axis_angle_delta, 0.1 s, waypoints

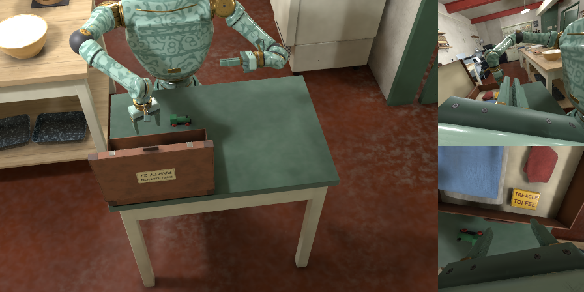R 572 -124 128, 0 -1 -100, 39 -92 1, 79. L 456 197 319, 0 -100 0, -91 0 -42, 8. Base. Camera 1883 31 1542, -64 6 -77, 12 99 -2

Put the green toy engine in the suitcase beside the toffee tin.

right position: -1.8 1.7 0.0; rotation: -0.02 0.03 1.00 11.5; gripper: 7.3
left position: 0.0 0.1 -0.1; rotation: 0.45 0.89 -0.10 0.5; gripper: 0.9
base: 0.0 0.0 0.0
